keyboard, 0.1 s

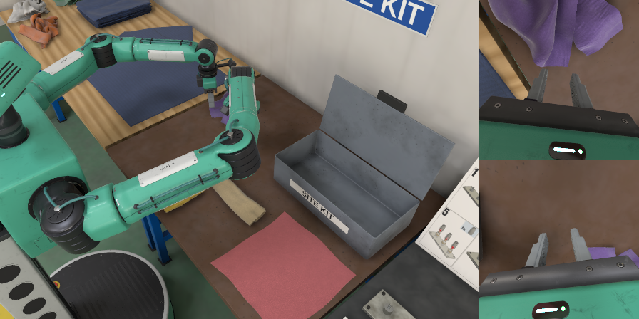R -9 914 1039, 0 100 -1, -92 0 39, 37. L -128 940 1239, 1 100 1, 13 0 -99, 37. Base. Camera 1012, -1 71 70, 100 2 0

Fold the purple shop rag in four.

L> f3
